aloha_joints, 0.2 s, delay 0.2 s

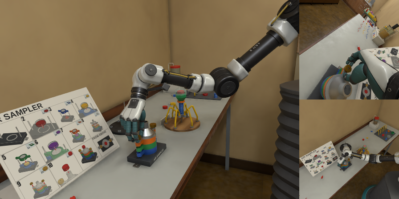R joints 37 23 71 47 -84 -48, 578 -342 110, 0 -1 -100, 74 68 -1, 31, tips 15 24 124, 24 70 125, 6 70 125, -10 40 66, -21 39 59. Torso joints 402. Base. Camera 796 371 461, -35 -90 -28, -92 38 -7
[0.647, 0.405, 1.231, 0.815, -1.462, -0.833, 0.32, 0.015, 0.024, 0.124, 0.024, 0.070, 0.125, 0.006, 0.070, 0.125, -0.010, 0.040, 0.066, -0.021, 0.039, 0.059, 0.402, 0.000, 0.000, 0.000]

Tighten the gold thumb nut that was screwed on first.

[0.765, 0.404, 1.042, 0.894, -1.562, -1.124, 0.21, 0.015, 0.026, 0.124, 0.024, 0.060, 0.126, 0.006, 0.061, 0.125, -0.010, 0.040, 0.066, -0.021, 0.040, 0.059, 0.401, 0.000, 0.000, 0.000]
